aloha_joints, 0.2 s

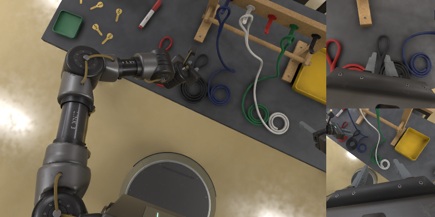R joints 104 59 -107 128 -54 -12 -65, 499 -267 1163, 39 34 -86, 65 -76 0, 70. L joints 67 24 -106 84 -33 -31 -71, 600 120 898, 46 -22 -86, -44 -90 0, 24. Torso joints 914. Camera 276 108 2081, 12 5 -99, 34 -94 -1
[1.173, 0.418, -1.845, 1.457, -0.568, -0.548, -1.235, 0.22, 1.807, 1.033, -1.863, 2.237, -0.942, -0.206, -1.130, 0.64, 0.914]

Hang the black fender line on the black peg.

[1.149, 0.406, -1.855, 1.419, -0.531, -0.539, -1.263, 0.22, 1.807, 1.033, -1.863, 2.237, -0.941, -0.206, -1.130, 0.64, 0.914]
